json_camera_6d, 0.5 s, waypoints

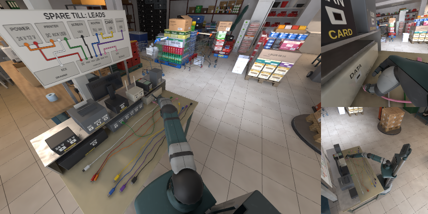R -59 -79 1189, -58 25 78, 57 -55 61, 17, tips 18 25 124, 15 69 126, 6 44 74. Base. Head -28 42. Camera 766, 0 -74 -67
{"arm": {"position": [-0.059, -0.079, 1.189], "rotation": [-0.582, -0.794, -0.174, 0.573, -0.552, 0.606], "gripper": 0.017, "thumb": [0.018, 0.025, 0.124], "index": [0.015, 0.069, 0.126], "middle": [0.006, 0.044, 0.074]}, "base": [0.000, 0.000, 0.000], "head": [-0.490, 0.734]}

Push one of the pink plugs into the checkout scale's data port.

{"arm": {"position": [-0.069, -0.070, 1.184], "rotation": [-0.586, -0.791, -0.178, 0.566, -0.556, 0.609], "gripper": 0.018, "thumb": [0.012, 0.024, 0.124], "index": [0.015, 0.069, 0.126], "middle": [0.006, 0.044, 0.074]}, "base": [0.000, 0.000, 0.000], "head": [-0.490, 0.734]}
